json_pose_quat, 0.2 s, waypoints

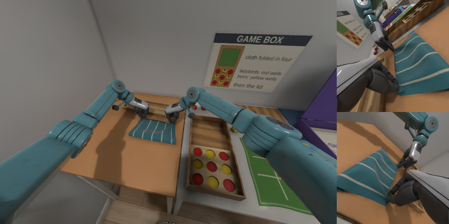R 615 23 24, 0 0 -100, 24 97 0, 0, tips 15 39 125, 17 51 126, 6 45 63. L 638 191 23, 0 0 -100, -23 97 0, 0, tips 12 -38 125, 17 -50 125, 6 -45 63. Base. Head 5 43. Camera 180 7 498, 73 6 -68, 8 -100 0
{"right": {"position": [0.615, 0.023, 0.024], "rotation": [0.000, 0.121, 0.993, 0.000], "gripper": 0.000, "thumb": [0.015, 0.039, 0.125], "index": [0.017, 0.051, 0.126], "middle": [0.006, 0.045, 0.063]}, "left": {"position": [0.638, 0.191, 0.023], "rotation": [0.001, 0.114, -0.993, 0.000], "gripper": 0.000, "thumb": [0.012, -0.038, 0.125], "index": [0.017, -0.050, 0.125], "middle": [0.006, -0.045, 0.063]}, "base": [0.000, 0.000, 0.000], "head": [0.083, 0.742]}

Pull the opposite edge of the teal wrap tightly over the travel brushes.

{"right": {"position": [0.615, 0.023, 0.025], "thumb": [0.016, 0.050, 0.121], "index": [0.018, 0.042, 0.122], "middle": [0.006, 0.044, 0.063]}, "left": {"position": [0.638, 0.192, 0.025], "thumb": [0.016, -0.049, 0.122], "index": [0.018, -0.041, 0.122]}, "head": [0.084, 0.742]}
